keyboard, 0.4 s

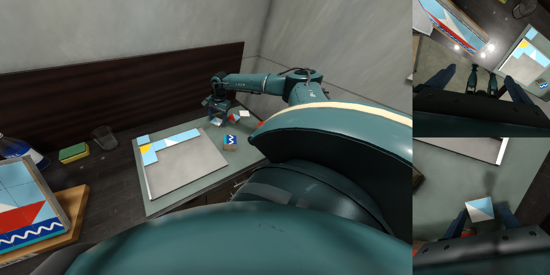R 57 460 578, 1 100 1, -83 0 56, 72. L -391 125 142, 0 100 -1, 71 0 71, 110. Base. Head -45 46. Camera 499, 0 72 69, 100 0 0

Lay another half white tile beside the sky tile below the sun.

R> f5 s1 x27
